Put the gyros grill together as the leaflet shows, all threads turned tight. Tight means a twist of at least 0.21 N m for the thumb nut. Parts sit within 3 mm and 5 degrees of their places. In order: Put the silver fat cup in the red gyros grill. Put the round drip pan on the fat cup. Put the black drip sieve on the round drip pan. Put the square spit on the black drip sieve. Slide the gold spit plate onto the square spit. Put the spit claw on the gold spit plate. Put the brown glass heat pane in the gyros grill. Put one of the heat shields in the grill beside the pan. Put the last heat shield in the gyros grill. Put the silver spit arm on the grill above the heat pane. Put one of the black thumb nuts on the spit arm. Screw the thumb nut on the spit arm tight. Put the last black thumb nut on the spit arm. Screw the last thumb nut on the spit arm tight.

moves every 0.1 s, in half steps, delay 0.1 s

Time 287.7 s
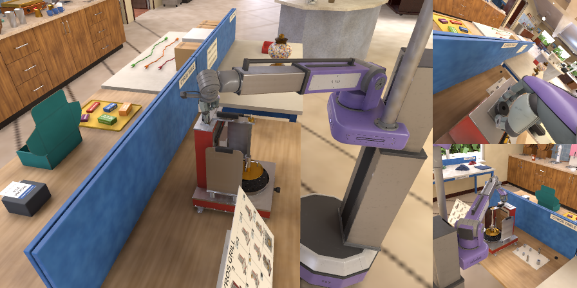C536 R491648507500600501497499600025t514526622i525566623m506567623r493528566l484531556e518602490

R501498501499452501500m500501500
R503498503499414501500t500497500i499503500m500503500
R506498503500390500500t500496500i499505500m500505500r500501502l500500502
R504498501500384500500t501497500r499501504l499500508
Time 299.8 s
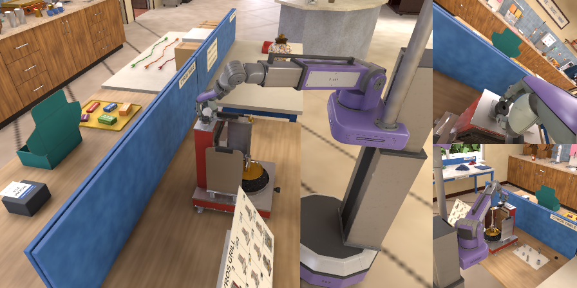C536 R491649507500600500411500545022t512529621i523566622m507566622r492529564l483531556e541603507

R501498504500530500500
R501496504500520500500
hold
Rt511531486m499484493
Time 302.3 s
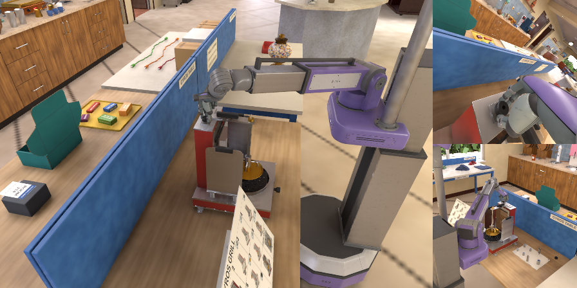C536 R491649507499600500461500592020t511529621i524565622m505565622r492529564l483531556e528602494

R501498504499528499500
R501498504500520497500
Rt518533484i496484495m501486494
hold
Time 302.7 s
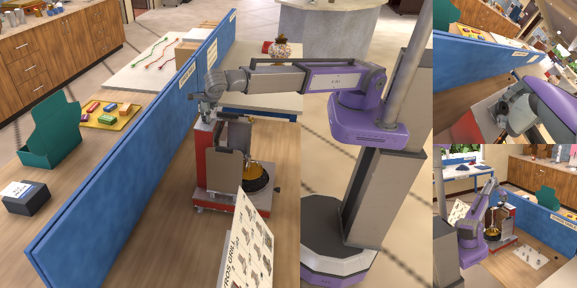C536 R491648507500600500477500597020t511529621i525565623m504564622r492529564l483531556e524602492

hold
R499496501499498501500t510518494i498491498m500493497
R499494501499496501500t499500500i501499500m499501500r500499500
R499494501500496500500i501500500r500499500
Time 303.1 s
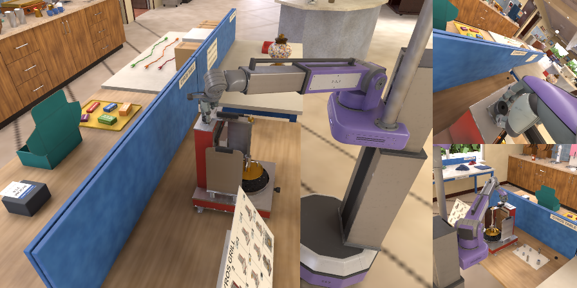C536 R491648507500600501477500597021t513529622i524566623m506564622r492529564l483531556e524602492

Rt499500499i501500500m499501500r500501500
Rt500501499i500501500m500501500r500501500
Rt501500499m500502500
Rt501496499i500505500m500506500l500500501
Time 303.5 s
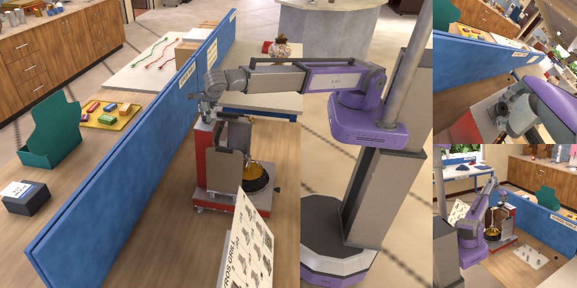C536 R491648507500600501475499597025t511526622i525567623m505566622r492529565l483531556e524602492

Rt503492500i499508500m500509501r500501506l500500502
Rt504492501i499509500m501509501r500501507l500500508
Rt503496501i499505500r500501505l500500509
Rm501502500r499501508l500501510
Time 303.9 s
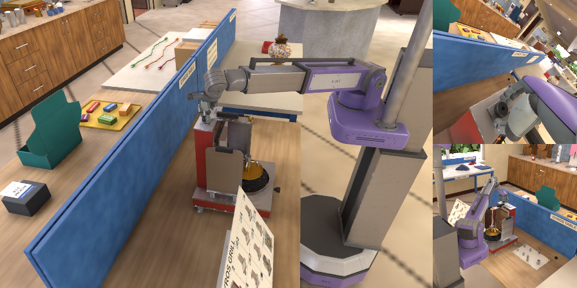C536 R491648507500600501475499597041t514519622i524575623m505575623r492530570l483531561e524602492

R503484503t501501500i500499500m501500500r499501506
R503458503l500502505
R500442517499496501500t500501500r500501502l500501502
R495448547499490501500l500501502
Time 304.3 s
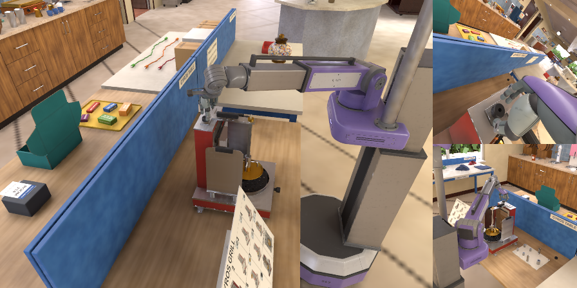C536 R491643507500600501475500597041t515519622i524575623m506576623r491531577l482532569e524599492

R494472579500486500500
R491492602500482500500
R491508613500480500500
R491516616501478501500l500500501
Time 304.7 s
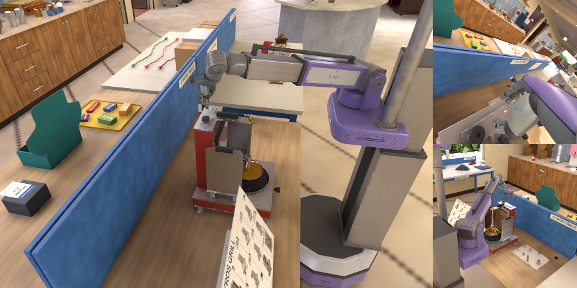C536 R489639523500600500465500594040t515520622i524575623m507575623r491531578l482532570e525593504

R492522615501476501500
R495526612501476501500
R498532612500476500500
R499538610501476501500
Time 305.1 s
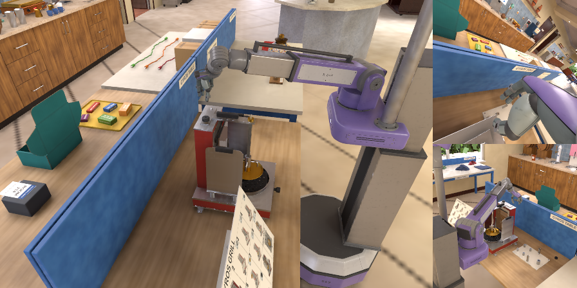C536 R488644545500600500450500587040t515520622i524575623m507575623r491532578l482532570e528597526

R499546607501476501500
R501554603501478501500
R501562598500480500500
R501566595500482500500
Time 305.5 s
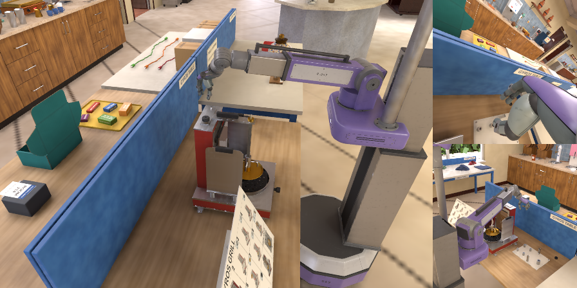C536 R487653566500600500437500578040t515520622i524575623m507575623r491532578l482532570e532605546

R501568592500484503500
R501570592500484503500
R502570591501482501500
R499568591500482500500
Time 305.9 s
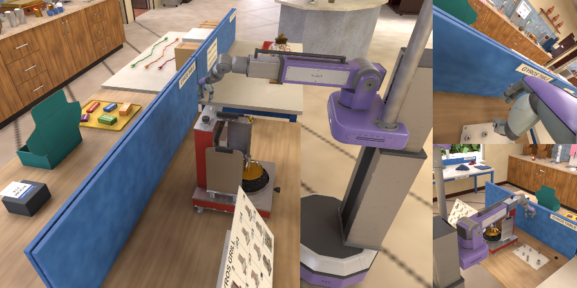C536 R487667584500600500428500570040t515520622i524575623m507575623r491532578l482532570e535617563

R501568592500484500500
R499568591501484501500
R502570591501482501500
R501570592501482501500
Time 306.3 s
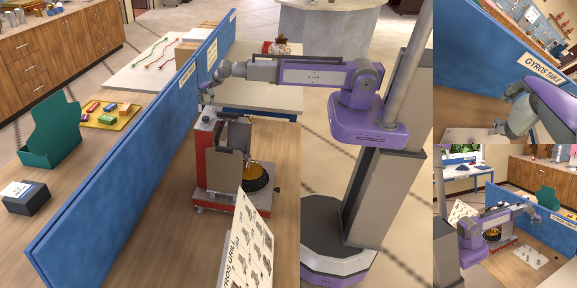C536 R487682602500600500420500560040t515520622i524575623m507575623r491532578l482532570e536629581

R501568592500484500500
R499568591500484500500
R499570591500482500500
R501570589501482501500
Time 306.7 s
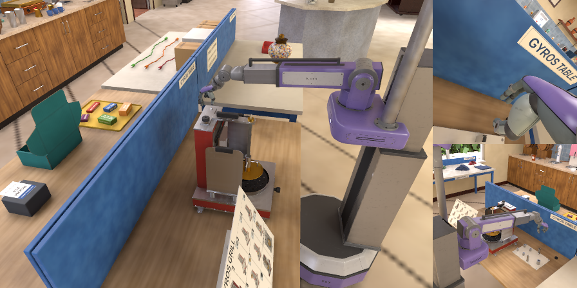C536 R487696620500600500413500550040t515520622i524575623m507575623r491532578l482532570e536641598

R501568589501484501500
R501568589501484501500
R499568591500482500500
R499570591500482500500
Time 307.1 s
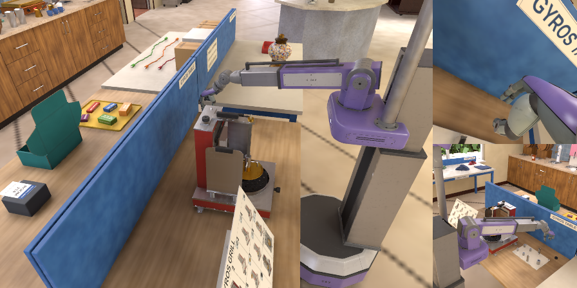C536 R486710638500600500408500539040t515520622i524575623m507575623r491532578l482532570e535653617

R499570591500482500500
R501570592501482501500
R502566585501484501500
R501562572501486501500
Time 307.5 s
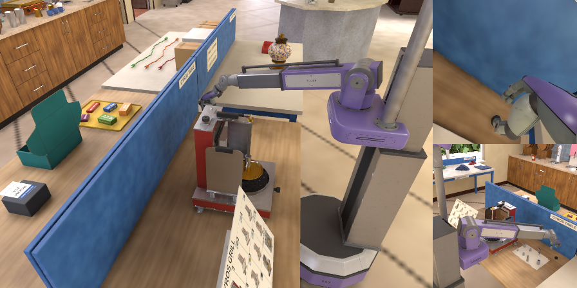C536 R486725656500600500404500527040t515520622i524575623m507575623r491532578l482532570e534666636

R501556550500490500500
R500544525
R501528507
R501512499
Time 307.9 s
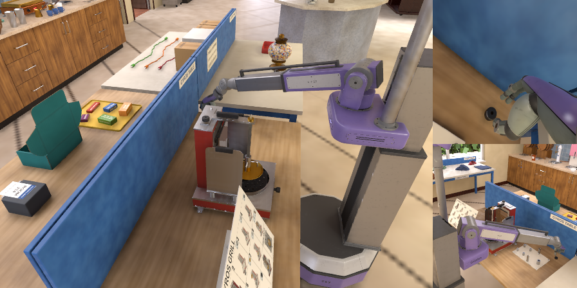C536 R486735665500600500402500522040t515520622i524575623m507575623r491532578l482532570e533676648

hold
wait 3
R501496499
R500496497
hold
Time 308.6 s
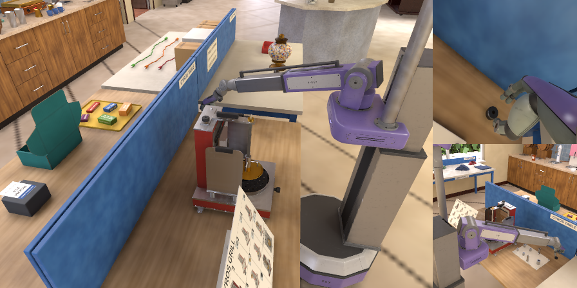C536 R486736665500600500402500522040t515520622i524575623m507575623r491532578l482532570e533678648

hold
hold
R500520500
R499542501
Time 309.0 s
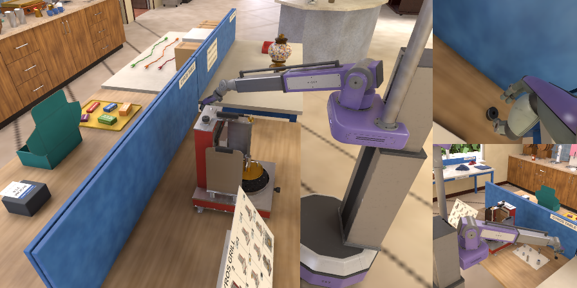C536 R486736665500600500402500522040t515520622i524575623m507575623r491532578l482532570e533678648

R499552501
R500546500
R501526499
hold
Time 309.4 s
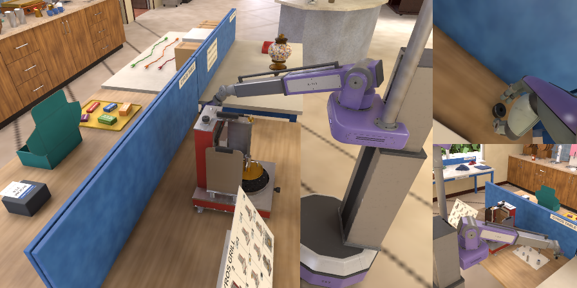C536 R485746665500600500402500522040t515520622i524575623m507575623r491532578l482532570e532686648

hold
R503498500
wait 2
R501500499t500502500i500497500m500498500
R500502500t500505500i500494500m500495500
R500502500m500495500
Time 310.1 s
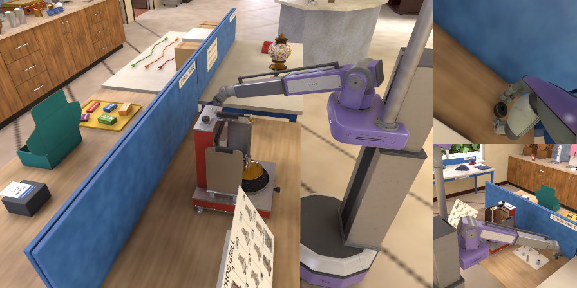C536 R486747665500600500402500522040t515520622i524574623m507575623r491532578l482532570e532687648

Rt500505500i500494500m500495500
Rt500504500i500494500m500495500
Rt500504500i500494500m500495500
Rt500504500i500493499m500495500
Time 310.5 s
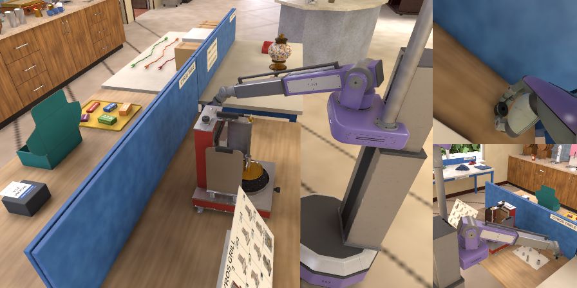C536 R485747665500600500402500522027t515525622i524567623m506569623r491532578l482532570e532688648

Rt500499500i499498500m500495500
Rt501505498i499496499m500498499
Rt502514496i498494499m500495498r500499497l501500498
Rt502523493i498490498m499493497r500499496l502499496
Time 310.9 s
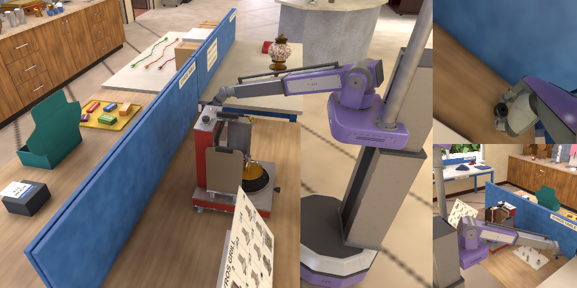C536 R485747665500600500402500522025t515524622i524564623m507565623r491532578l482532570e532688648

Rt502523492i498488497m499491496r500499496
Ri498486497m499490496r500499496l502499496
Rm500489496r500499496l502499496
Rr500499496
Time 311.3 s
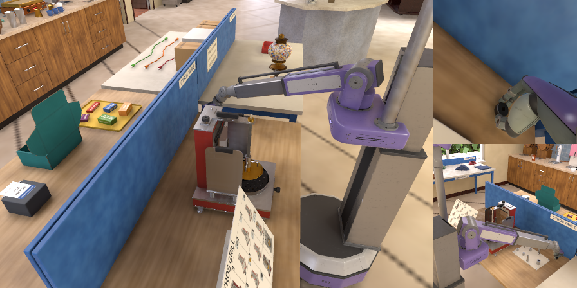C536 R485747665500600500402500522022t515527622i524564623m506565623r492530575l483531566e532688648

R503490500i499488497m500490496r500499496l501499496
R503476500
R504456487500496500500r500499496l500500497
R506438466500492500500r500499496
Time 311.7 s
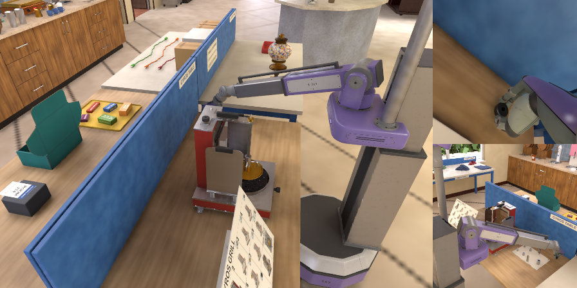C536 R486746665500600500402500522022t514526622i524563623m506564623r492529571l484530561e532686648

R507426442500486500500
R510422425500482500500r500500496l500501498
R512424418500480500500
R512424418500480500500
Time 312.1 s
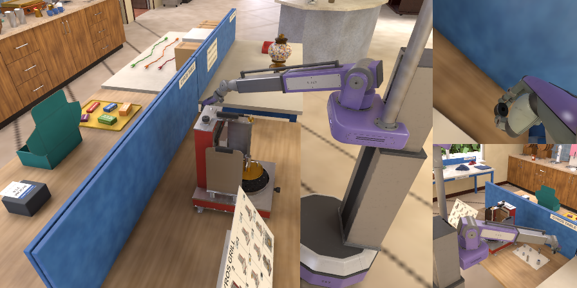C536 R487733655500600500401500514022t514526622i525563623m506564623r492528567l483530559e534674641

R510424417497480500500r500500497
R512424415497480500500
R513424417499480501500
R513426417500478500500
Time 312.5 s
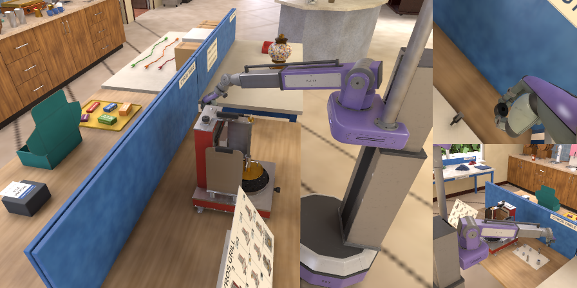C536 R489718638500600500400500500022t514526622i525563623m506564623r492529565l483531557e537661629

R512426418499478499500
R510426417499480499500
R512426418497480500500
R512426418499480501500
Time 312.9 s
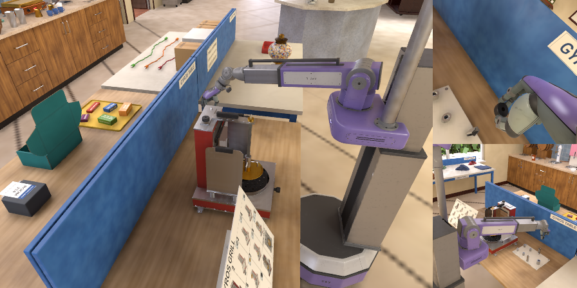C536 R491703622500600501401500486022t514526622i525563623m506564623r492528565l483531557e540648617

R512426418500480500500
R512424415500480500500
R512424418497480500500
R512424418497480500500
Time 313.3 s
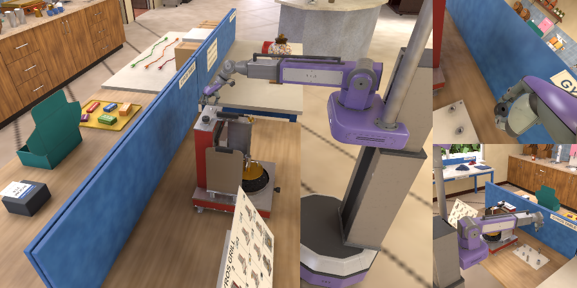C536 R493689605500600501404500472022t514526622i525563623m506564623r492528565l483531557e542636606

R512426418499480499500
R512426418499480499500
R512426418497478500500
R513426417499478501500t504523492r500500498
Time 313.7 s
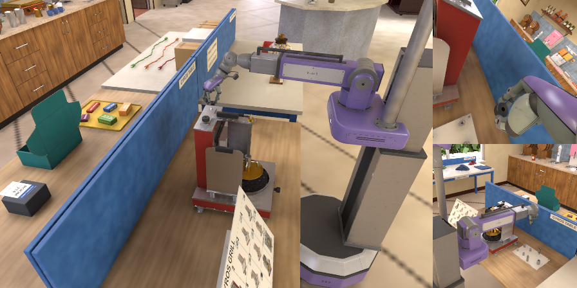C536 R495674588500600501409500459022t514527622i525563623m506564623r492528565l483531557e542624595

R512428415500480500500
R510428414499480499500
R508430414497480500500
R505434411497480500500
